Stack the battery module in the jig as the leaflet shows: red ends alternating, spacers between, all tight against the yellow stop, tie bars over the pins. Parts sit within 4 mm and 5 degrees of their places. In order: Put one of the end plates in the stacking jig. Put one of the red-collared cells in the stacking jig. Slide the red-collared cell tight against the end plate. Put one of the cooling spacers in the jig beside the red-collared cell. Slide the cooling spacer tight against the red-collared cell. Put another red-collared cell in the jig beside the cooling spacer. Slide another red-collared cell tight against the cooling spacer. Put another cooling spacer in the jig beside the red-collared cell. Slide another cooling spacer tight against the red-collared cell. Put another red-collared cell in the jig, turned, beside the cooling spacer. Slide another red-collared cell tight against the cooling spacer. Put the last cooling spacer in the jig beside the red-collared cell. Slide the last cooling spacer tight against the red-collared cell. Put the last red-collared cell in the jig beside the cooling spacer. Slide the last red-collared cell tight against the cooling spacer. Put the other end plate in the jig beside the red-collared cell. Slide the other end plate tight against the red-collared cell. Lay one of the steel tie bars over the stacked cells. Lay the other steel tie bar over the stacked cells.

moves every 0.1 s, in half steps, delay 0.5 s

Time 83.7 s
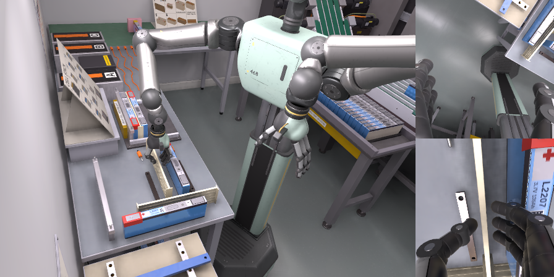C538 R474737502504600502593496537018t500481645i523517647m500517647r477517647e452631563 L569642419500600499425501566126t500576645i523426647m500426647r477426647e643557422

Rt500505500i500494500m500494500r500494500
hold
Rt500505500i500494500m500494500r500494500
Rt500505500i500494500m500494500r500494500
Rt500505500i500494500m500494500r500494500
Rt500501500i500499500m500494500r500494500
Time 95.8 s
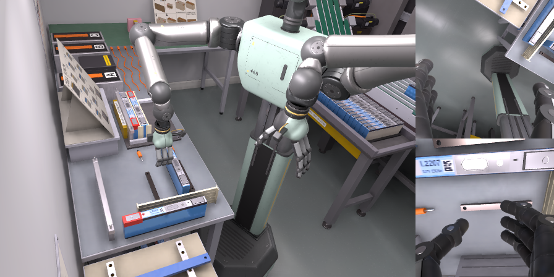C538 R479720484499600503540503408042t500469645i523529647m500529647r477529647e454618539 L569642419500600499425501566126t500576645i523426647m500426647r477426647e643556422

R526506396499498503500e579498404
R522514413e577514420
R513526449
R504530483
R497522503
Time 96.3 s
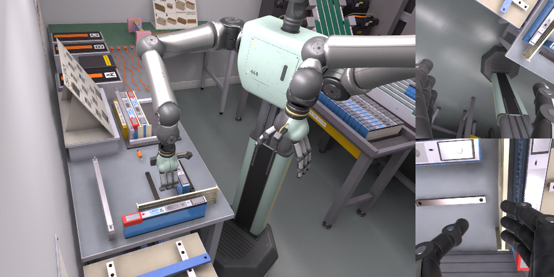C538 R486721453499600504539504408042t500469645i523529647m500529647r477529647e469617510 L569643419500600499425501566126t500576645i523426647m500426647r477426647e643556422

hold
hold
hold
hold
hold
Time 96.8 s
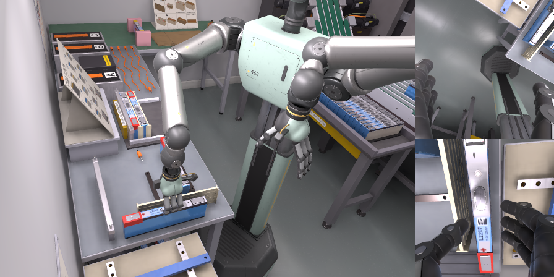C538 R490727437498600504540505409042t500469645i523529647m500529647r477529647e481621499 L569643418500600499425500566126t500576645i523426647m500426647r477426647e643556422

R502498504
R500498506
hold
hold
hold
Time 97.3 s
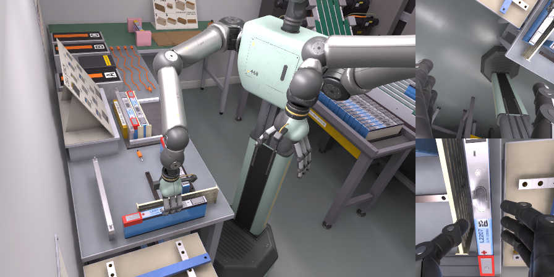C538 R490727437498600504540504409042t500469645i523529647m500529647r477529647e481621499 L569643419500600499425500566126t500576645i523426647m500426647r477426647e643556422

hold
R500514504
R498532505500502500500
R498540505
R499540503
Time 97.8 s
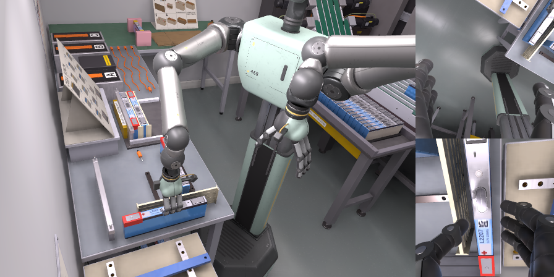C538 R490727437498600504540504409042t500469645i523529647m500529647r477529647e481621499 L569643419500600499425501566126t500576645i523426647m500426647r477426647e643556422

R499536503
R500530504
R502516504
hold
hold
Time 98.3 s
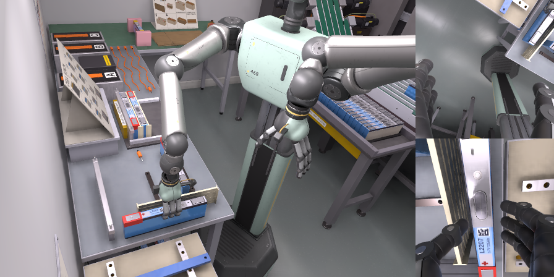C538 R489735437498600504539505408042t500469645i523529647m500529647r477529647e483627498 L569643419500600499425501566126t500576645i523426647m500426647r477426647e643556422

hold
R499498503
Rt500502500i500498500m500498500r500498500
Rt500506500i500494500m500495500r500495500
Rm500495500
Rt500502500i500494500m500495500r500495500
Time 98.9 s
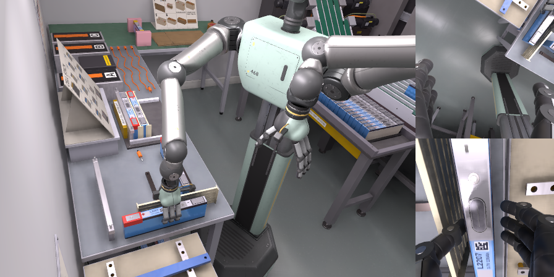C538 R489739437498600504539505408042t500469645i523529647m500529647r477529647e484630498 L569643419500600499425500566126t500576645i523426647m500426647r477426647e643556422

Rt500500499i500494500m500495500r500495500
Ri500494500m500495500r500495500
Ri500494500m500495500r500495500
Ri500494500m500495500r500495500
Ri500499499m500495500r500495500
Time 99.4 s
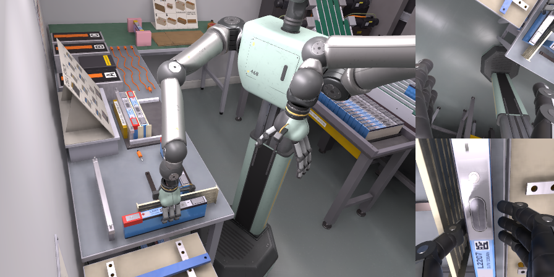C538 R489739437498600504539505408034t500472645i523524647m500524647r477524646e484630498 L569643419500600499425501566126t500576645i523426647m500426647r477426647e643556422

Rt500500501i500500499m500495500r500495500
Rt500507499i500495498m500497499r500498499
Rt500521493i500487496m500491496r500491496
Rt500533486i500481493m500484493r500485493
Rt500535483i500480492m500482492r500482492
Ri500480492m500481492r500482493
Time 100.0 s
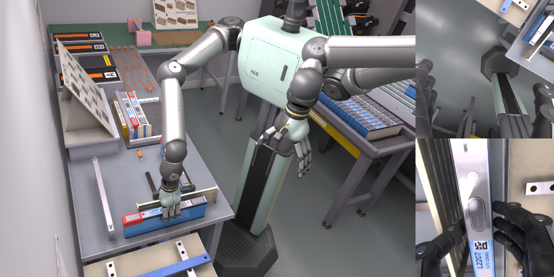C538 R489739437498600504539504408029t500470645i523518647m500517647r477517647e485630498 L569643418500600499425500566126t500576645i523426647m500426647r477426647e643556422

R500492504t500534484
R500486504
R500482504i500479492
R500476504
R502472504
R501468502
R501468502
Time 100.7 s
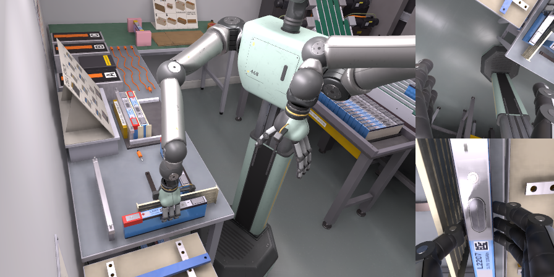C538 R489740437498600504539504408026t500473644i523517646m500517646r477517646e484630498 L569643418500600499425500566126t500576645i523426647m500426647r477426647e643556422

R501460502
R501466502
R501476502
hold
hold
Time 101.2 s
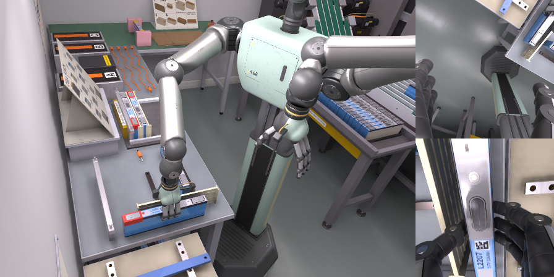C538 R489737437498600504539504408026t500473644i523517647m500517647r477517647e483628499 L569643418500600499425501566126t500576645i523426647m500426647r477426647e644556422

R502476504
R502464504
R502450504
R500440506500500500500e491462504
R500424504497500499500e484450509
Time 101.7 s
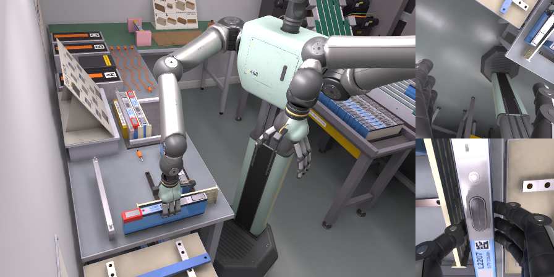C538 R489734437498600504539504408026t500473644i523517647m500517647r477517647e482626499 L569643418500600499425500566126t500576645i523426647m500426647r477426647e644556422

R500412504
R502406504
R500408506500500500500e492434506
R499418509497498499500e493436509
R497436514500496500500e493466509
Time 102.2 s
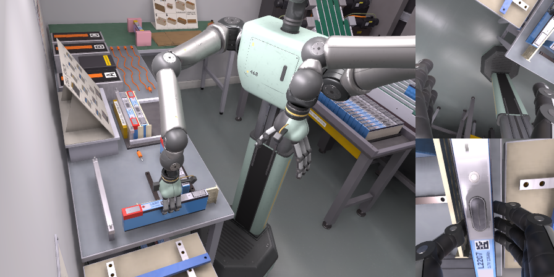C538 R489726437498600503539504408026t500473644i523517647m500517647r477517647e478619501 L569643418500600499425500566126t500576645i523426647m500426647r477426647e644556422

R497452523500494500500e487476516
R494460533500490500500e481476523
R491466545500486500500e477478529
R489472552500484500500e470482538
R486480566500480500500e467484546
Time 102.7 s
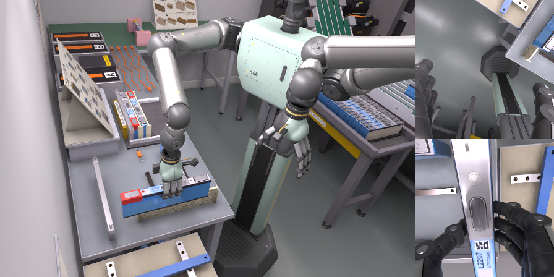C538 R489706438499600501540501409026t500473644i523517647m500517647r477517647e474606505 L569643418500600499425500566126t500576645i523426647m500426647r477426647e644556422

R484482576500476500500e466482553
R481484590502472499500e462480565
R479486600502468499500e460480577
R474486615500464500500e461484590
R473486624500462500500e461490605
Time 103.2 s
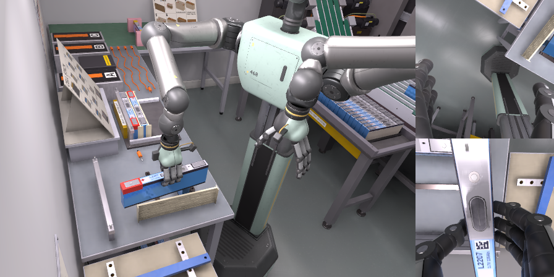C538 R487701448500600501551501414026t500473644i523517647m500517647r477517647e466602515 L569643418500600499425500566126t500576645i523426647m500426647r477426647e644556422

R474484630502464499500e467490613
R474484630503466501500e476484618
R473486628501466502500e485490625
R475486627502468499500e492502633
R475486627502468499500e504516639
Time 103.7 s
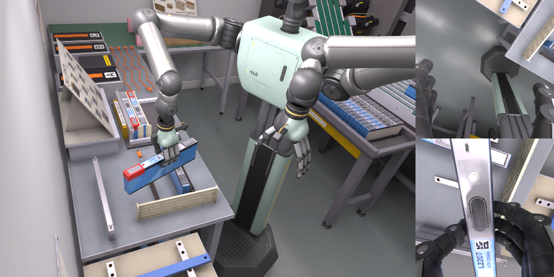C538 R481700474500600500574500433026t500473644i523517647m500517647r477517647e455599540 L569643418500600499425500566126t500576645i523426647m500426647r477426647e644556422

R475486627501468502500
R476486629501468502500
R478484620503472501500
R487484583503480501500
R495486541501490502500
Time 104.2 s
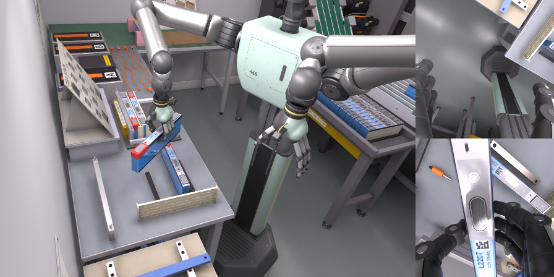C538 R473700509500600500591500460026t500473644i523517647m500517647r477517647e452600576 L568642419500600499425501566126t500576645i523426647m500426647r477426647e643556422

R498486516501494502500
R499486513503494501500
R499484518501494502500
R500484522501496502500
R501486523501496502500
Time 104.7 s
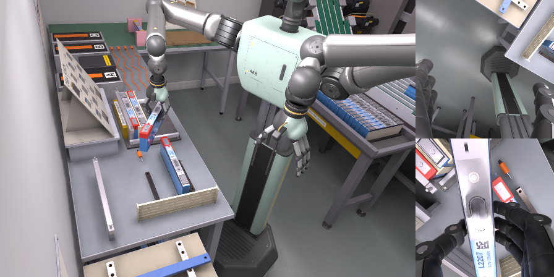C538 R467700538500600500598500483026t500473644i523516647m500517647r477517647e461609607 L568642420500600499425501566126t500576645i523426647m500426647r477426647e643556422

R501486523501494502500
R500486520
R500486515498496501500
R500488515498494501500
R500486522501494502500e515502520 Le496500500
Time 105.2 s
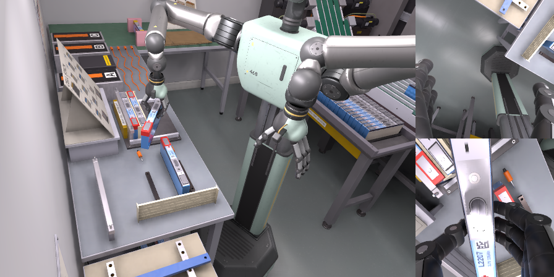C538 R466700543500600500599500487026t500473644i523517647m500517647r477517647e465612613 L568643419500600499425501566126t500576645i523426647m500426647r477426647e643556422

R493484555501488502500e536496546
R484486602501476502500e575484582 Le496496500
R476486629501470502500e595462593 Le494504496
R478486630500470500500e591442573 Le494508496
R476482618499470503500e584426552
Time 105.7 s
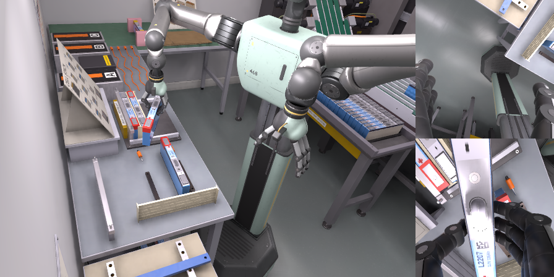C538 R465701548500600499600500492026t500473644i523517647m500517647r477517647e469614619 L568643419500600499425501566126t500576645i523426647m500426647r477426647e643556422

R478484602499472503500e568430533
R478484587501476502500e552450522
R480484578501480502500
R483486568501484502500
R487484557501486502500
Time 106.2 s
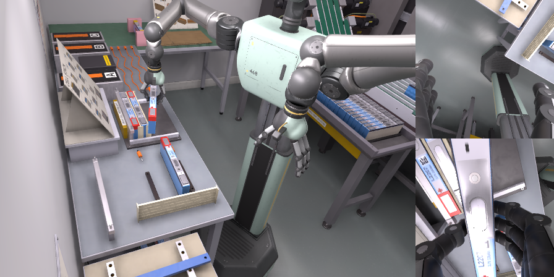C538 R459701577501600500599499515025t500473644i523517647m500517647r477517647e492603638 L568642420500600499425501566126t500576645i523426647m500426647r477426647e643557422

R492484544499490503500
R497484529499494503500
R500484515501496502500
R502484504
hold
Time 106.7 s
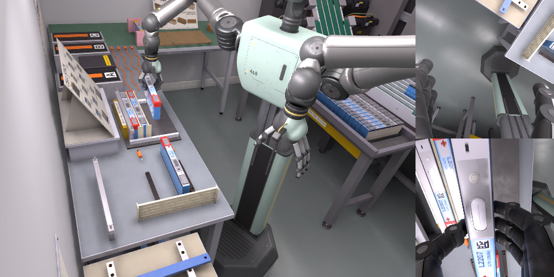C538 R453701599501600500594499535026t500473644i523517647m500517647r477517647e502594642 L568643419500600499425501566126t500576645i523426647m500426647r477426647e643557422

hold
hold
hold
hold
R508482499
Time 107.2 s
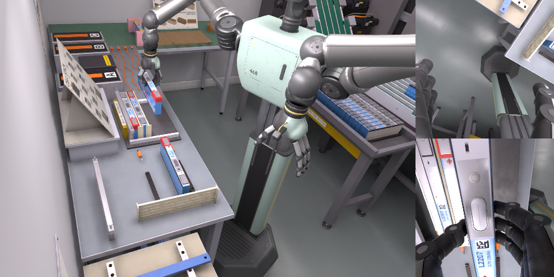C538 R451700605500600500592500539026t500473644i523517647m500517647r477517647e503593643 L568642419500600499425501566126t500576645i523426647m500426647r477426647e643557422

R507482497
hold
hold
hold
R504500500
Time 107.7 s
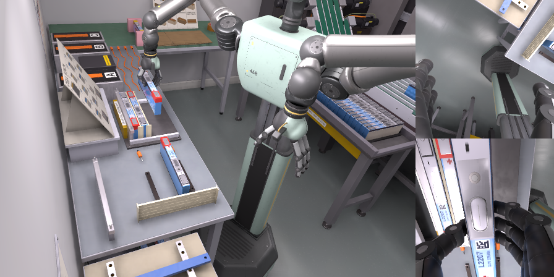C538 R451700605500600500592500539026t500473644i523517647m500517647r477517647e503593643 L568642419500600499425501566126t500576645i523426647m500426647r477426647e643557422

R506518500
R506542500e481520495
R504558498e476526495
R504562498
R504556500
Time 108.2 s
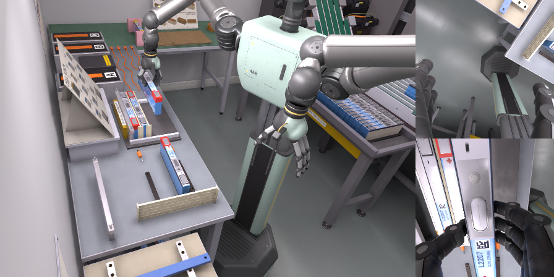C538 R451701605500600500592500539025t500473644i523517647m500517647r477517647e503593643 L568642419500600499425501566126t500576645i523426647m500426647r477426647e643557422

R506542500
R506528500
R506514500
R506504500
R506496500
